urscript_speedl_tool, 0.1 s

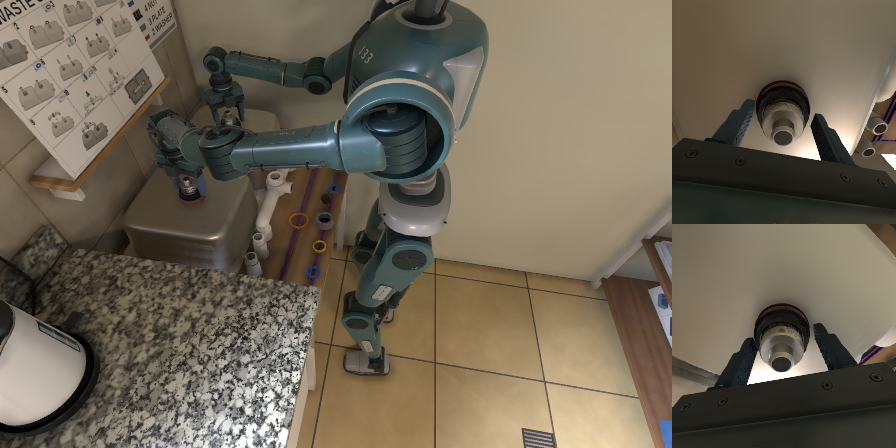R -333 761 1076, 1 100 -1, 81 0 59, 71. L -389 756 762, 1 100 1, 94 0 -34, 71. Base. Camera 927, 2 77 64, 100 -2 0

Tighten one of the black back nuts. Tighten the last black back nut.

speedl(in_tool([-0.001, 0.001, -0.004, -0.01, -0.02, -2.05]), a=5) # right
rq_move(90) # right
speedl(in_tool([0.002, -0.004, 0.003, -0.01, -0.04, -1.98]), a=5) # left
rq_move(89) # left
set_base([0.000, 0.000, 0.00])
